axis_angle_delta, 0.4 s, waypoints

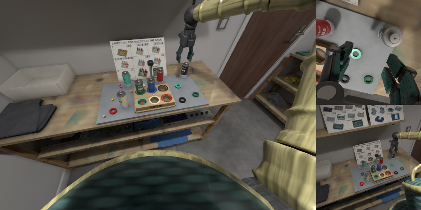R 842 -211 1028, 0 1 -100, 18 -98 -1, 68. Camera 128 -4 1377, 65 -2 -76, -4 -100 0

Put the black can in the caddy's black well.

position: 4.7 -4.2 -2.5; rotation: -0.69 -0.72 -0.11 0.4
